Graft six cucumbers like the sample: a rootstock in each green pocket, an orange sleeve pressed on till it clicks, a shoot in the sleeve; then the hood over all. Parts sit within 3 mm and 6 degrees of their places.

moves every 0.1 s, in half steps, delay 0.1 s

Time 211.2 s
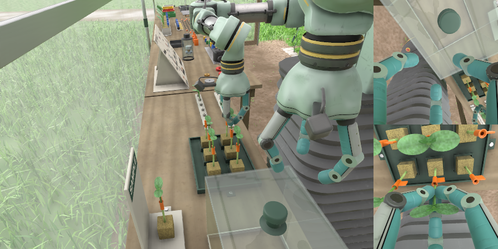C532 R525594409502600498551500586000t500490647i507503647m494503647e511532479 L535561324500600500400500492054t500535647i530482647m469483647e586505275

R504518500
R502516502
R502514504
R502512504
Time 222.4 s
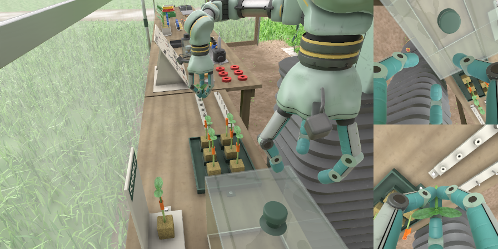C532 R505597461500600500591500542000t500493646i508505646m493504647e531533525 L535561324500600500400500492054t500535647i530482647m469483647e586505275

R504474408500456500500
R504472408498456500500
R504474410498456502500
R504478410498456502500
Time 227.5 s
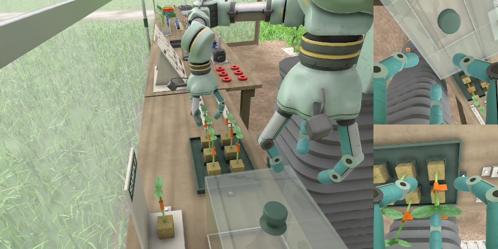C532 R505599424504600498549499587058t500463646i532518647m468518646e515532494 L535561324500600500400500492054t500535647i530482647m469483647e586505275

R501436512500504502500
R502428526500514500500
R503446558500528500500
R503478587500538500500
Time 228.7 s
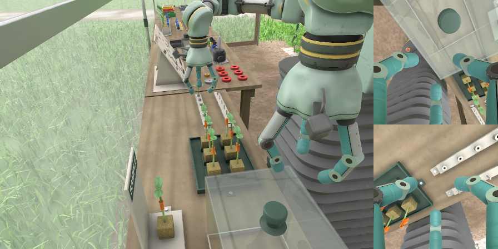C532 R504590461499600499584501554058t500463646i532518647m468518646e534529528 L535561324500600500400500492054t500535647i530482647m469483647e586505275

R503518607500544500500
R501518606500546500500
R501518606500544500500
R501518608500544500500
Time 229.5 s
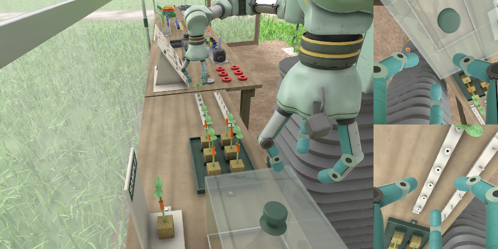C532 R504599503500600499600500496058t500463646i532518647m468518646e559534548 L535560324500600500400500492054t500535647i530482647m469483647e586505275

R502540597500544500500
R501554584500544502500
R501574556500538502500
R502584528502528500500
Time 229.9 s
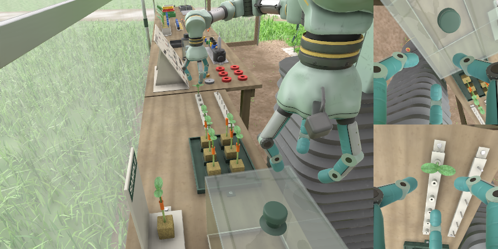C532 R504606521500600499595500467058t500463646i532518647m468518646e567536551 L535560324500600500400500492054t500535647i530482647m469483647e586505275

R501578506502516500500
R502560498
R502532498
hold
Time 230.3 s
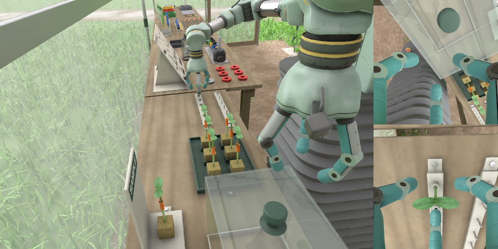C532 R504620525500600500589500455058t500463646i532519647m468518646e566541551 L535560324500600500400500492054t500535647i530482647m469483647e586505275

hold
hold
hold
hold
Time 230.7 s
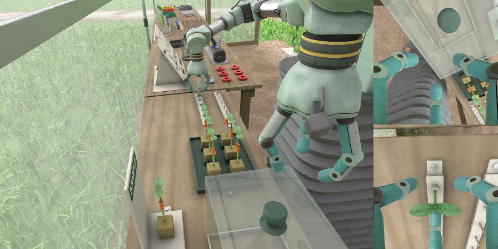C532 R504622525500600500589500455058t500463646i532519647m468518646e566541551 L535560324500600500400500492054t500535647i530482647m469483647e586505275

hold
R500498498
R500498496
hold
R502496498
hold
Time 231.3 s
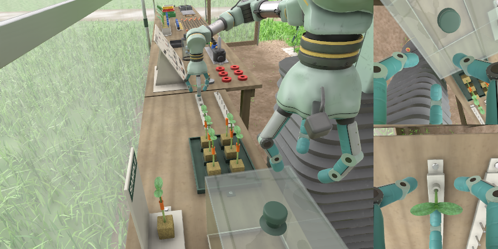C532 R504622524500600500589500455058t500463646i532519647m468518646e566541550 L535560324500600500400500492054t500535647i530482647m469483647e586505275

hold
Rt500505500i496497500m504498500
hold
Ri496497500
Rt500504500i496498500m504498500
Rt500504500i495498500m504498500
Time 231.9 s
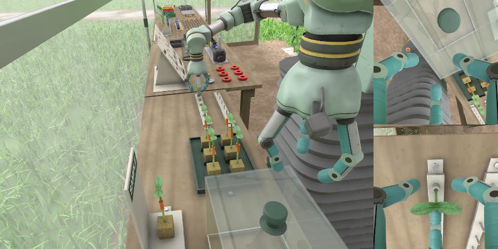C532 R504622524500600500589500455050t500468646i528516647m471517646e566541550 L535560324500600500400500492054t500535647i530482647m469483647e586505275

Rt500504500m504498500
Rt500504500i496498500m504498500
Rt500504500i496497500m504498500
Rt500504500i496497500m504498500
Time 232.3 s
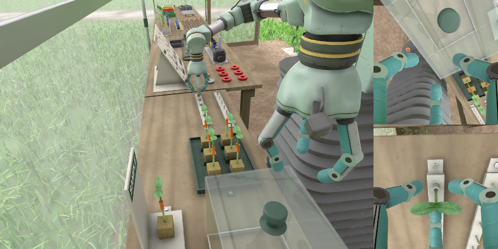C532 R504622524500600500589500455040t500472646i524514647m475514646e566541551 L535560324500600500400500492054t500535647i530482647m469483647e586505275

Rt500504500i496497500m504498500
Rt500504500i496498500m504498500
Rt500504500i495498500m504498500
Rt500504500i495498500m504498500
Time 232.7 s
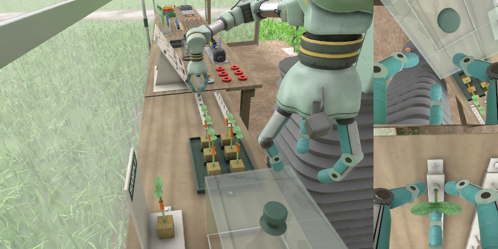C532 R504622524500600500589500455030t500477646i520511647m480512646e566541551 L535560324500600500400500492054t500535647i530482647m469483647e586505275

Rt500504500i495497500m504497500
Rt500504500i496497500m504497500
Rt500504500i495497500m504497500
Rt500504500i495497500m504498500
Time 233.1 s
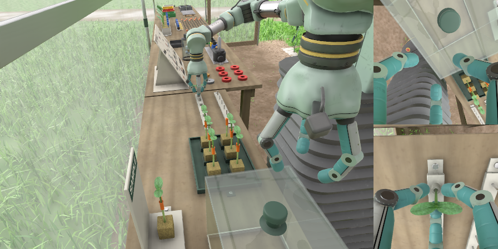C532 R504622524500600500589500455020t500482646i514508647m484509646e566541551 L535560324500600500400500492054t500535647i530482647m469483647e586505275

Rt500504500i495497500m504498500
Rt500504500i495497500m504498500
Rt500504500i495497499m504497500
Rt500504500i495497499m504497500
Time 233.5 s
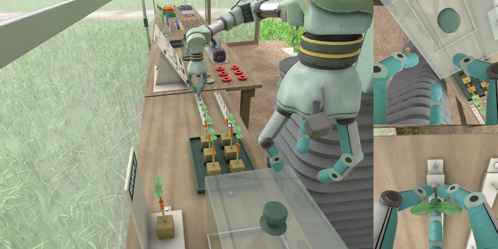C532 R504622524500600500589500455009t500487646i509505647m488507647e566541551 L535560324500600500400500492054t500535647i530482647m469483647e586505275

Rt500504500i496498500m504497500
Rt500504500m505498500
Rt500501500i498499499m502499499
Rt500502498i495497496m505497496
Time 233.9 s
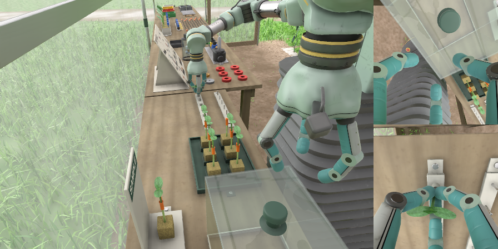C532 R504622524500600500589500455001t500491647i506503647m491505647e566541551 L535560324500600500400500492054t500535647i530482647m469483647e586505275

Rm504497496
Rt500503498i496498497
Rm503498498
hold
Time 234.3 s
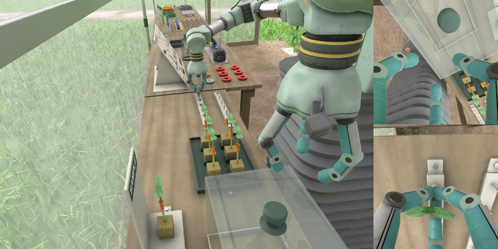C532 R504622525500600500589500455000t500490646i505502646m492504646e566541551 L535560324500600500400500492054t500535647i530482647m469483647e586505275

hold
R502484498
R502466498
R503444492500494500500
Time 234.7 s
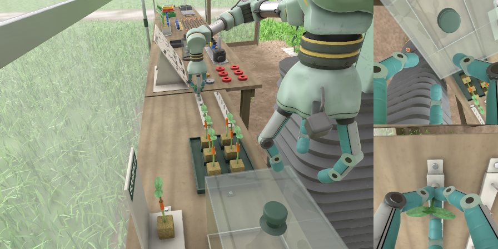C532 R504621524500600500589500455000t500491646i505503646m492505646e566541551 L535560324500600500400500492054t500535647i530482647m469483647e586505275

R505434482500484500500
R512436453500472500500
R516446425500462500500
R520460403500458500500e467484487
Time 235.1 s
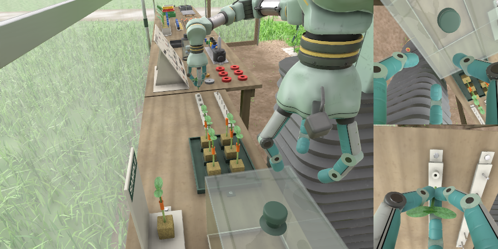C532 R504611521499600500593501463000t500491646i505503646m492505646e567538551 L535560324500600500400500492054t500535647i530482647m469483647e586505275

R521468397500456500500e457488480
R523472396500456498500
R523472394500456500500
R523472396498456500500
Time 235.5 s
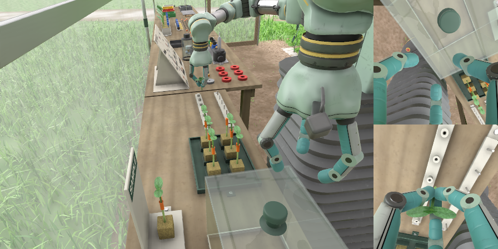C532 R507605505499600500599501487000t500491646i505503646m492505646e561536549 L535560324500600500400500492054t500535647i530482647m469483647e586505275

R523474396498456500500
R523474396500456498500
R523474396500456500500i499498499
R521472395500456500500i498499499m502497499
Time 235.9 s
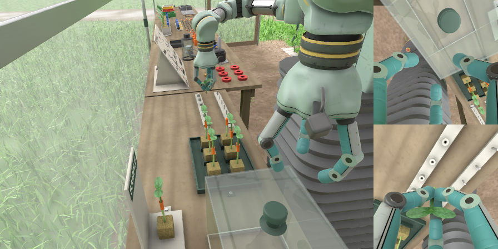C532 R512600483500600500598500519000t500491646i503502645m492505646e550535542 L535560324500600500400500492054t500535647i530482647m469483647e586505275

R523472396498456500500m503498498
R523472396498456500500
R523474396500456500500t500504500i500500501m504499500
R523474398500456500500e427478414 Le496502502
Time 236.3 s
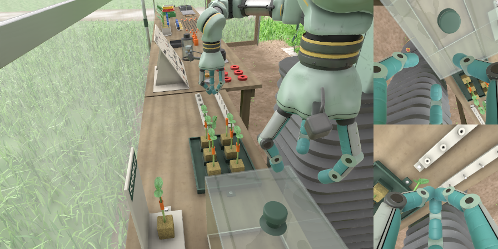C532 R516595464500600500589500546000t500491646i504502645m492504646e537533531 L535561324500600500400500492054t500535647i530482647m469483647e586505275

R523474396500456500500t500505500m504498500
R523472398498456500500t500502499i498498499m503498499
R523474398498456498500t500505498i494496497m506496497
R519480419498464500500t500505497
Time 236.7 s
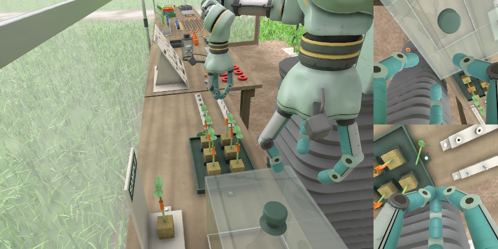C532 R519592447499600500575500566000t500492648i506504647m492505648e524529514 L535561324500600500400500492054t500535647i530482647m469483647e586506275

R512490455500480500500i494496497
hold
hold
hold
